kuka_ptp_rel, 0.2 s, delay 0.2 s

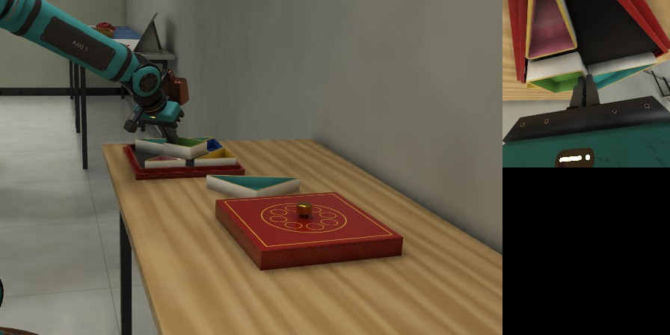R joints 4 -10 126 18 27 -27, 656 -9 77, 62 10 -78, -16 99 -1, 3. Camera -533 -1137 458, 78 57 -27, 60 -80 4

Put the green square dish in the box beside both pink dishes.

PTP_REL {A1 0.04, A2 0.21, A3 0.34, A4 0.41, A5 -0.52, A6 -0.48}
GRIP(0.0)
